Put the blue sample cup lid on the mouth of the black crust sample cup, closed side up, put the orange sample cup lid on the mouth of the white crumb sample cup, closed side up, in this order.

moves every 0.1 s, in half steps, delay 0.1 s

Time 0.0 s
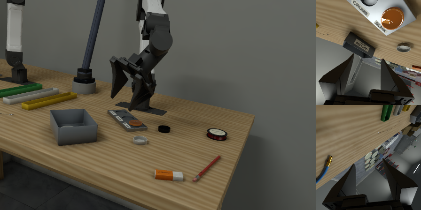C516 R309553500531563429582445487075 L477557443444568453575517437075

hold
L497492478492494500500
L493482442477486499500
L477478417466476500500
L452484406458466500476
L423492406462460499500
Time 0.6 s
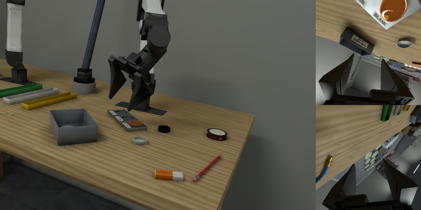C516 R309553500531563429582445487075 L475556438446564446577514438073

L400492405472456496500
L385486397479456494500
L379482391486456490500
L394498401500460485500
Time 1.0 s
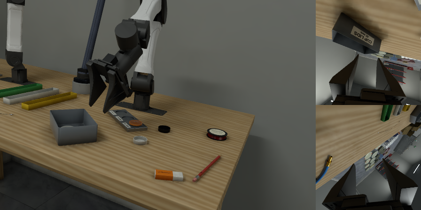C516 R309553500531563429582445487075 L458558430452561436582506444051

L419506412505466484500
L453520435510472484500
L482536462513478488500
L504544484515484489500
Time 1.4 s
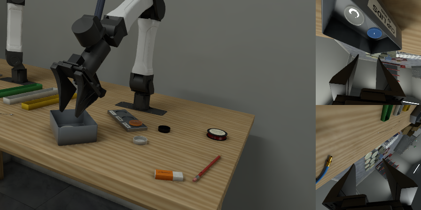C516 R309553500531563429582445487075 L443559418463565433588501453051

L512540498514488490500
L510526499510492493500
hold
L503504495
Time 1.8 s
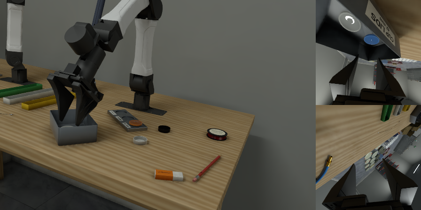C516 R309553500531563429582445487075 L444565418469570436590500456051

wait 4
L502518499500498500500
L504536505
L505560511504498499500
L507580517511498495500
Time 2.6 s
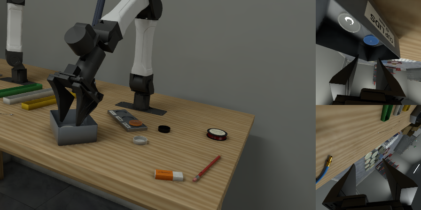C516 R309553500531563429582445487075 L444566418469570435590500457051

L508586520516498491500
L507576515516498491500
L503550510
L501532504505498496500
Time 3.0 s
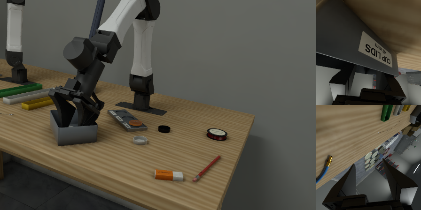C516 R309553500531563429582445487075 L445576420471575440590500457051

L501522504
hold
L502520506503498497486
hold
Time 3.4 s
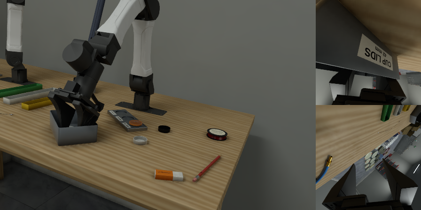C516 R309553500531563429582445487075 L445576420471575440590500457047

L504522507503498497492
hold
hold
L504522507503498497504
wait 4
L500492500496498501500
L499460496489498505500
L500426508487496506500
L506394521485494507500
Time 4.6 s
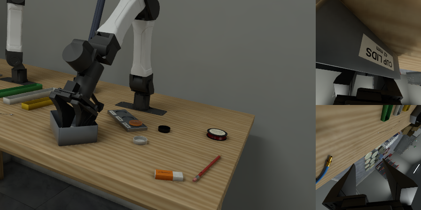C516 R309553500531563429582445487075 L445576420471575440590500457041

L518374532480488508500
L536380541478480509500
L562418546478468509500
L593466551483454507500
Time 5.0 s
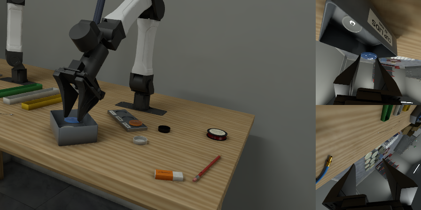C516 R309553500531563429582445487075 L446559421469565431591500459041

L620520566497444503500
L636548569502438501500
L641546565504434501500
L634536563503434503500
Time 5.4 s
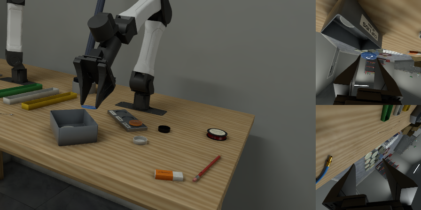C516 R309553500531563429582445487075 L458555429480560422597501476041

L628526561501434504500
L623524561502436506500
L622528565504436505500
L621532568506436506500
